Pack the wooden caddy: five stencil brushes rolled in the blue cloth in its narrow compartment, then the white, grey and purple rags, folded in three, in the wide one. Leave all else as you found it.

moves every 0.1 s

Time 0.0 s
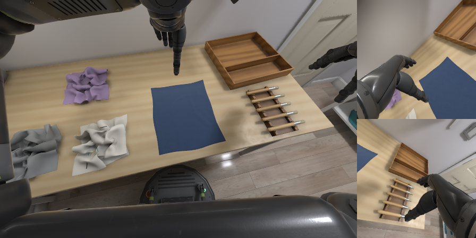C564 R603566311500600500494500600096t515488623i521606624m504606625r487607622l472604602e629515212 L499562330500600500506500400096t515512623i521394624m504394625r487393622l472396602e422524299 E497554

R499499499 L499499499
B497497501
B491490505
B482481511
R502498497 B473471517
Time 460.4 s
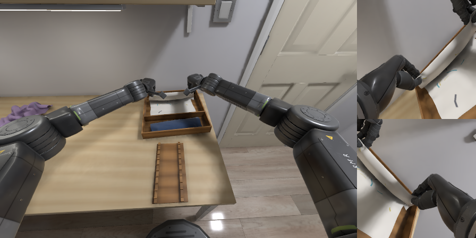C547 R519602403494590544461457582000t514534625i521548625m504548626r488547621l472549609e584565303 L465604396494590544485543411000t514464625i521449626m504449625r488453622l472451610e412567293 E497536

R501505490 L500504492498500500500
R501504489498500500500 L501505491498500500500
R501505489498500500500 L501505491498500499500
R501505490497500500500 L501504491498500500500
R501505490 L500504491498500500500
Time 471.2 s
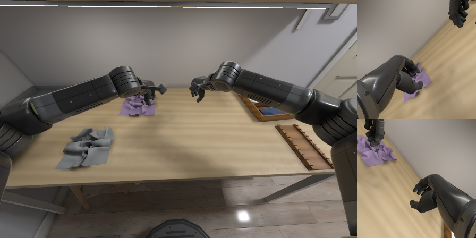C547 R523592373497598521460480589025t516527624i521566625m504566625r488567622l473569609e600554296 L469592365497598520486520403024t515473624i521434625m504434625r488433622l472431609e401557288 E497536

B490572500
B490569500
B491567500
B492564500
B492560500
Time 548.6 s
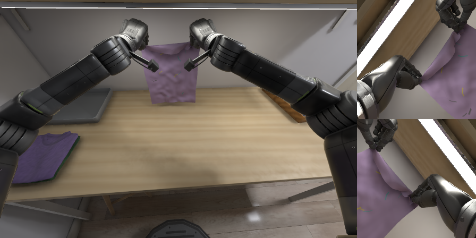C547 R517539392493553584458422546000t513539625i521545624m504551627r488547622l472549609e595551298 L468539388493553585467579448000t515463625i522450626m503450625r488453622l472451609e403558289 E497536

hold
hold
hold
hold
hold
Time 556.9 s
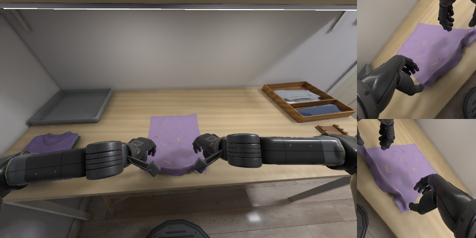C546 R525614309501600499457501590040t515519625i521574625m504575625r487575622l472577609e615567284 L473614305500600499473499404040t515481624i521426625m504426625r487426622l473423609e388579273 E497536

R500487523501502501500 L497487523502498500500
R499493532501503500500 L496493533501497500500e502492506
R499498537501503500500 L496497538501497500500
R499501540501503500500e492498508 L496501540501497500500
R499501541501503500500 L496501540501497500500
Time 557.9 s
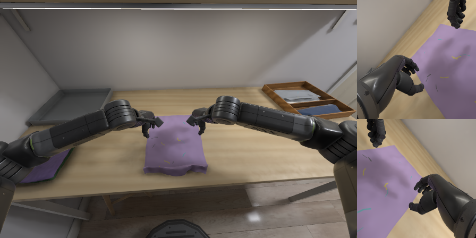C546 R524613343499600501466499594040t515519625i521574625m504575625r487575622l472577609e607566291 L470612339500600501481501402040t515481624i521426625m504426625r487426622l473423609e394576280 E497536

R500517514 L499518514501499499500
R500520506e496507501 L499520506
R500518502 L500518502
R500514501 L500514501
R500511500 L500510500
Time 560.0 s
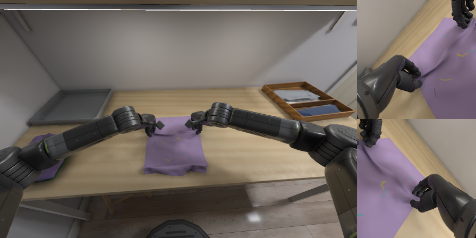C546 R523623348499600501466499594015t515529624i521558626m504559625r488558622l472560609e604571292 L469622344501600502482502402013t514470625i521442626m504442625r487443622l472440609e396581280 E497536

Rt500505500i500495500m500495500r500495500l501495500 Lt501493500i500506500m500505500r501506500l500505500
Rt500505500i500494500m500495500r500495500l500495500 Lt501493500i500506500m500506500r500506500l500505500
Rt500505500i500494499m500495500r500495500l500495500 Lt500493500i500507499m500506500r500506500l500506500
Rt500506500i500493498m500495500r500495500l500495500 Lt500492499m500506499l500506500
Rt500507500m500494500r500495500l500496500 Li499505498m500503498
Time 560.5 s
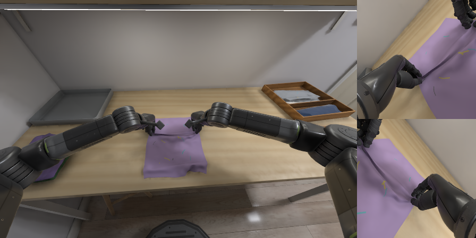C546 R523623348499600501466498594002t515533625i521549625m504552626r488550622l472552609e604571292 L469622344501600502482502402001t515464626i522449626m504449627r488452622l472449610e396581280 E497536

Rt500504499i500499500m500498499 Lt501487496i499508498m501504498
Rt501510497i499496499m501497498 Lt501484495i499510497m501504498
Rt501515496i499494498m501495498
Rt501515496i499494498
hold
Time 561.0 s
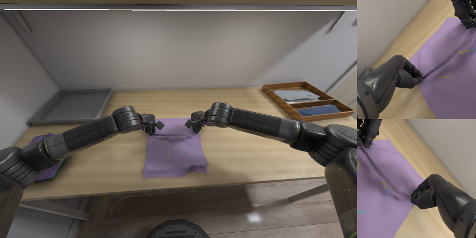C546 R523623348499600502466498594000t515535625i521548625m504550626r488546622l472549609e605571292 L470622344501600502482502402000t515462626i523449626m504450626r488453622l472451609e396581280 E497536

Ri499494498
hold
hold
hold
Ri500494498
hold
hold
Rt501515495
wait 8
R501498498501501500500 L499498499501500501500e498496501
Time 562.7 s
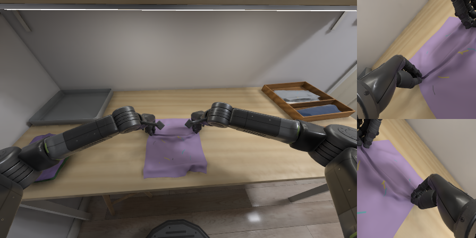C546 R523622348499600502466498594000t515535625i522548625m504549626r488546622l472549609e605571292 L470622344501600502482502402000t515462626i523449626m504450626r488453622l472451609e396581280 E497536

R501493498502501500500 L499492499502500501500
R501486498503500500500 L500486498503500501500
R500480498504500500500t501514496m500496498 L500479498504500500500
R500478498504500500500 L500478498504500500500
R500480498504500500500 L499480498504500501500
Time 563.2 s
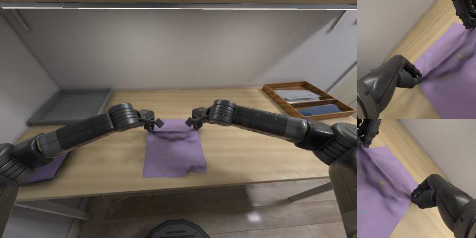C546 R523615347499600507466493594000t515537625i522549625m504548626r488546622l472549609e606569291 L469615343500600507482507402000t515462626i523449626m504449626r488453622l472451609e395578279 E497536

R500483499504500500500 L500483499503500501500
R500486499 L500486499503500500500
R500491499 L500491499
hold
hold
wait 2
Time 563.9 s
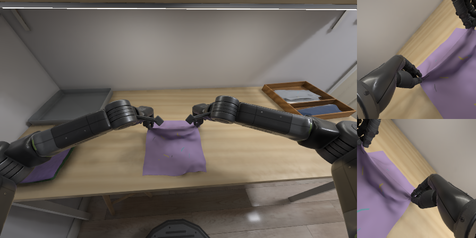C546 R523611348499599510466490594000t515537625i522549625m503548626r488546622l472549609e606567291 L469610343500599510482510402000t515462626i523449626m504449626r488453622l472451609e394576280 E497536

hold
R500500500 L500500499
hold
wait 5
R501490500503500500500e502494500 L500491500503500501500
R501481502506499500500e503491499 L500481501506500501500
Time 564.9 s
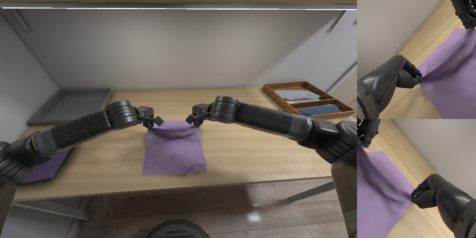C547 R523610348499599511466489594000t515537625i522549625m503548626r488546622l472549609e607566291 L469610343499599511482511402000t515462626i523449626m504449626r488453622l472451609e394576280 E497536

R501469504510499501500e505489498 L500469503509500501500
R500463504512498501500e505489497 L499463504511500501500
R501458506514499501500 L500458504513500502500
R501454507515498501500 L500454505515500502500
R501454509515498501500 L501454507515500502500e500484504
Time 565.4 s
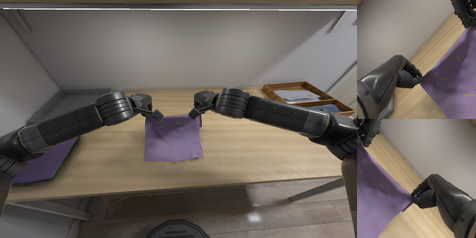C546 R524592352497595531465470589000t515538625i522549625m503548626r488546622l472549609e609561290 L470592346497595530482529406000t515462626i523449626m504449626r488453622l472451609e394571281 E497536

R501454511515498501500 L500455510515499501500e501484505
R501455515514499501500 L500455513514499501500e503484506
R501456517513499501500 L500457515513499501500e505487506
R500456520513499502500 L500456518513499502500e506486507
R500458521513499502500 L500457520513499502500e507487507
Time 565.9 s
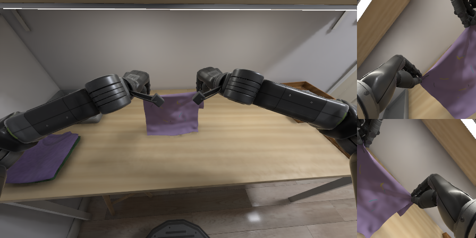C546 R524571360494585552463450579000t515538625i522549625m503548626r488546622l472549609e609556289 L470571354494586551482550415000t515462626i523449626m504449626r488453622l472451609e395563284 E497536

R500460522513499502500 L500459520513499502500e507488507
R500460521512499501500 L500461520513499501500e507489506
R500465519511499501500 L500464517512500501500
R500467517511500501500 L500468516510500501500
R500472515509500501500 L500472513509500501500
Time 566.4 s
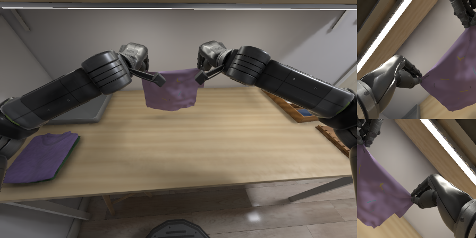C546 R524552371492574567464435567000t515538625i522549625m503548626r488546622l472549609e607552291 L470552364492574567481565426000t515462626i523449626m504449626r488453622l472451609e399558287 E497536

R500476512508500501500e497493502 L500476511508499501500
R500481509506499501500e497495502 L499480508506499501500
R500485507505499501500e498497501 L499485506505500500500
R500491504e497500502 L500492503503500500500
L500496501
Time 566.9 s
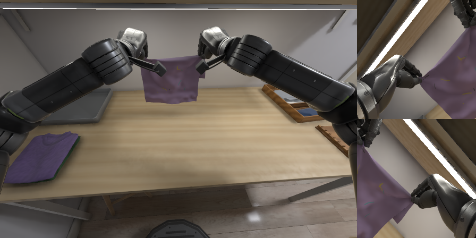C546 R524544376490567573464429560000t515538625i522549625m503548626r488546622l472549609e606550292 L470543369491567574481572433000t515462626i523449626m504449626r488453622l472451609e400556288 E497536

hold
hold
hold
hold
hold
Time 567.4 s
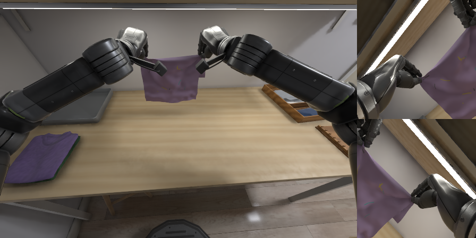C546 R524543376490567574464429560000t515538625i522549625m503548626r488546622l472549609e606550292 L470543369490567574481572433000t515462626i523449626m504449626r488453622l472451609e401556288 E497536

hold
hold
hold
hold
hold
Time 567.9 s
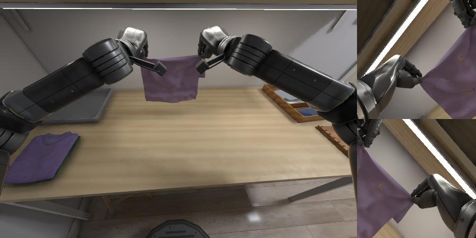C546 R524544376490567573464429560000t515538625i522549625m503548626r488546622l472549609e606550292 L470543369490567574481571433000t515462626i523449626m504449626r488453622l472451609e401556288 E497536

hold
hold
hold
hold
hold
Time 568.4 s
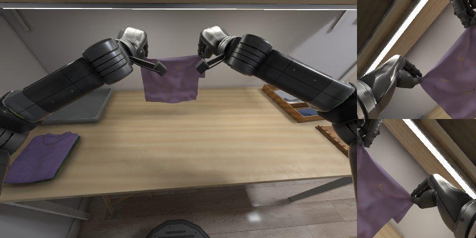C546 R524544376490567573464429560000t515538625i522549625m503548626r488546622l472549609e606550292 L470543369490567574481571433000t515462626i523449626m504449626r488453622l472451609e401556288 E497536

hold
hold
B500499500
B500496500
B501491500
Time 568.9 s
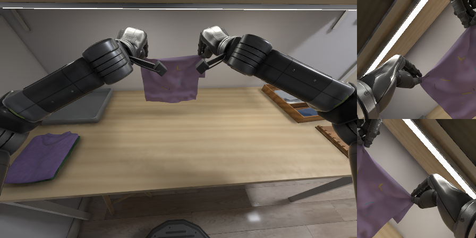C546 R524543376490567574464429560000t515538625i522549625m503548626r488546622l472549609e606550292 L470543369490567574481572433000t515462626i523449626m504449626r488453622l472451609e401556288 E497536

B501484500
B502478500
B502473501
B502468501
B502464501
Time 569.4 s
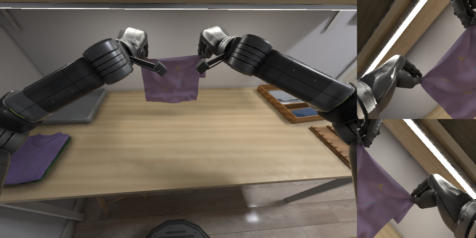C546 R524544376490567573464429560000t515538625i522549625m503548626r488546622l472549609e606550292 L470543369490567574481571433000t515462626i523449626m504449626r488453622l472451609e401556288 E497536

B503458500
B504454500
B504449501
B504445501
B504441501
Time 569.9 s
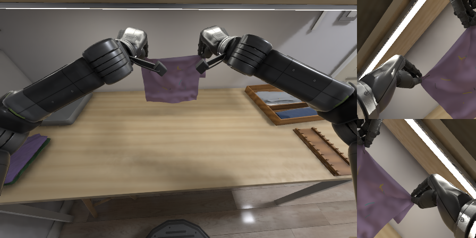C546 R524544376490567573464429560000t515538625i522549625m503548626r488546622l472549609e606550292 L470544369490567574481571433000t515462626i523449626m504449626r488453622l472451609e401556288 E497536

B504437501
B505435501
B505431501
B505430501
B505428502
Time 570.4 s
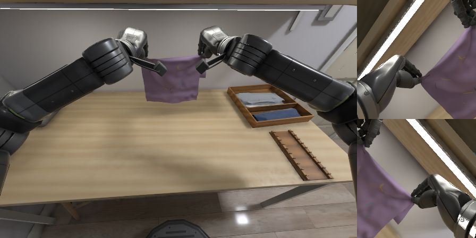C546 R524544376490567573464429560000t515538625i522549625m503548626r488546622l472549609e606550292 L470543369490567574481571433000t515462626i523449626m504449626r488453622l472451609e401556288 E497536

B506426502
B506425501
B505424501
R501499499 B505424501
B505425501
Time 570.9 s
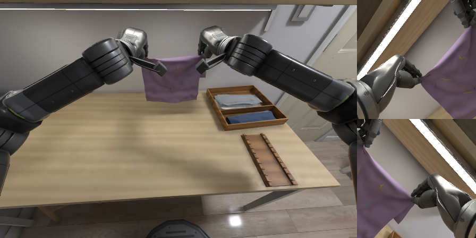C546 R524544376490567573464429560000t515538625i522549625m503548626r488546622l472549609e605550292 L470543369490567574481571433000t515462626i523449626m504449626r488453622l472451609e400556288 E497536

B506424501
B506425501
B505428501
B505430501
B505431502
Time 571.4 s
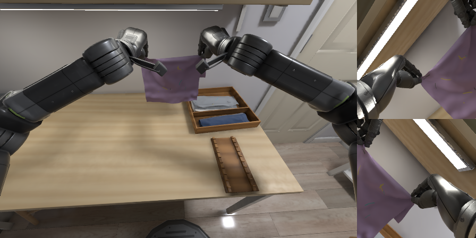C546 R524544376490567573464429560000t515538625i522549625m503548626r488546622l472549609e606550292 L470544369490567574481571433000t515462626i523449626m504449626r488453622l472451609e400556288 E497536

B505434501
B504437501
B504441501
B504444501
B504448501
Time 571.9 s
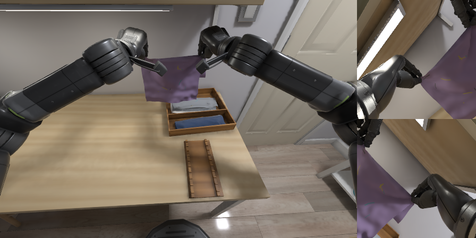C546 R524544376490567573464429560000t515538625i522549625m503548626r488546622l472549609e608550292 L470543369490567574481571433000t515462626i523449626m504449626r488453622l472451609e403556288 E497536

B504452501
B503457501
B503462500
B502467500
B502472500
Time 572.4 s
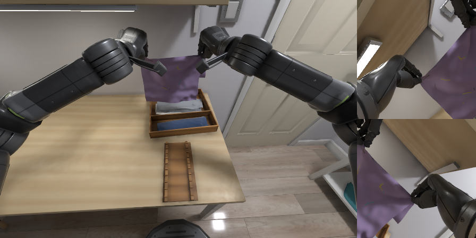C546 R523544376490567574464429560000t515538625i522549625m503548626r488546622l472549609e605550292 L469543369490567574481571433000t515462626i523449626m504449626r488453622l472451609e400556288 E497536

B501478501
B501483501
B501489500
B501494500
L498499499
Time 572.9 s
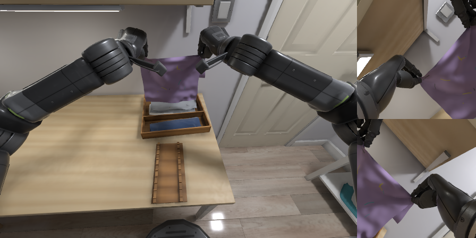C546 R523544376490567574464429560000t515538625i522549625m503548626r488546622l472549609e605550292 L469543369490567574481571433000t515462626i523449626m504449626r488453622l472451609e400556288 E497536

hold
hold
hold
hold
hold
hold
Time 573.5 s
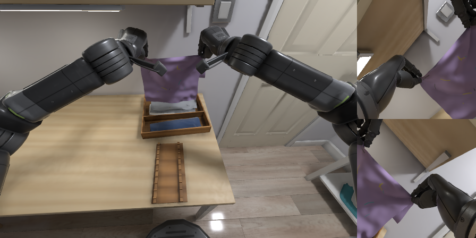C546 R524544376490567573464429560000t515538625i522549625m503548626r488546622l472549609e606550292 L470543369490567574481571433000t515462626i523449626m504449626r488453622l472451609e400556288 E497536

hold
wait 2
R500503501499500500500 L500504501499500500500
R499508504498500500500 L499510503498500500500
R499513506496500499500 L499514505497500500500
R499513506496500499500 L499514505497500500500
